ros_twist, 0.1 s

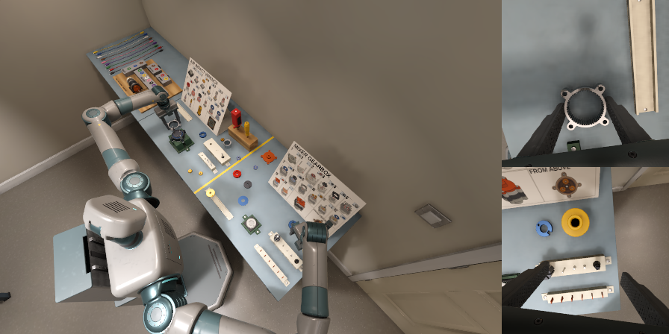R 602 -239 153, 0 0 -100, 0 -100 0, 128. L 289 781 16, 0 0 -100, 97 26 0, 72. Base. Camera 345 -317 1173, 20 45 -87, 91 -42 -1

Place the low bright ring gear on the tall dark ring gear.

right_twist: {linear: {x: 0.000, y: 0.000, z: 0.000}, angular: {x: 0.00, y: 0.00, z: 0.00}}
right_gripper: {position: 0.128}
left_twist: {linear: {x: 0.003, y: -0.017, z: 0.120}, angular: {x: -0.01, y: 0.01, z: 0.08}}
left_gripper: {position: 0.061}
cmd_vel: {linear: {x: 0.000, y: 0.000}, angular: {z: 0.00}}
